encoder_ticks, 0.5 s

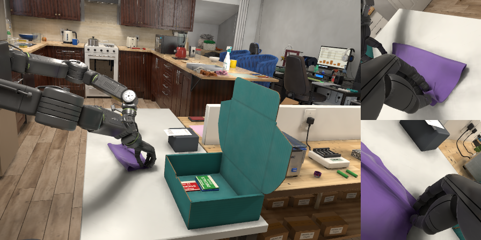R joints 84 31 -112 86 49 -38 62, 608 -89 798, 3 2 -100, 94 34 3, 8, tips 12 30 104, 17 50 105, 3 50 105, -10 50 102, -23 52 92. L joints 78 32 -99 66 126 -60 -81, 555 116 803, 0 0 -100, 17 98 0, 7, tips 12 -30 104, 18 -50 106, 3 -49 105, -11 -48 102, -23 -51 92. Torso joints 674. Base. Camera 432 -1029 1302, 30 90 -31, 96 -28 9
3008,2396,778,3027,2605,1610,2749,8,12,30,104,17,50,105,3,50,105,-10,50,102,-23,52,92,2939,2408,920,2799,3476,1361,1131,7,12,-30,104,18,-50,106,3,-49,105,-11,-48,102,-23,-51,92,674,0,0,2048

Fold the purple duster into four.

3008,2396,777,3027,2605,1610,2749,16,12,25,105,17,53,105,3,54,105,-11,54,102,-23,55,92,2939,2408,920,2799,3476,1361,1131,16,13,-25,105,17,-53,105,3,-54,105,-11,-54,102,-23,-55,92,674,0,0,2048
